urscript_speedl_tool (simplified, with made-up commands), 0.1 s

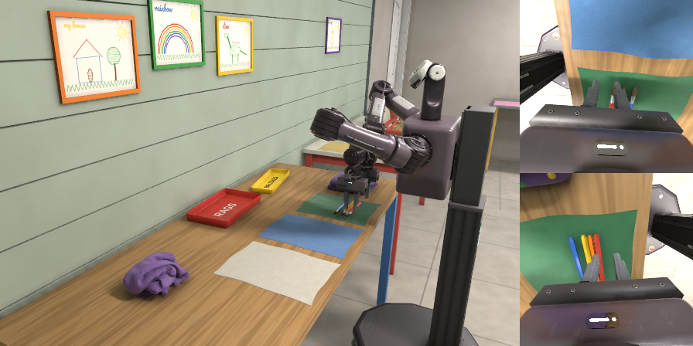R 448 647 1706, -1 100 0, 86 1 -51, 26. L 364 640 1556, 0 100 -1, -86 0 51, 26. Base. Camera 1486, 0 31 95, 100 0 0

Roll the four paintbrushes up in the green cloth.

right: speedl(in_tool([0.061, 0.115, 0.060, 0.00, 0.00, 0.00]), a=5)
right: rq_move(195)
left: speedl(in_tool([-0.107, -0.085, 0.077, 0.00, 0.00, 0.00]), a=5)
left: rq_move(195)
set_base([0.000, 0.000, 0.00])
